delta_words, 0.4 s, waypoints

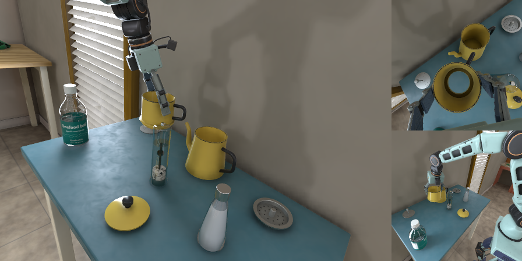R -80 260 666, 30 94 15, 45 0 -89, 102. Base. Camera 468, 6 45 89, 99 -14 0

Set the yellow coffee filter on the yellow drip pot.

R right 149 up 24 near 22 cw 27 close 9
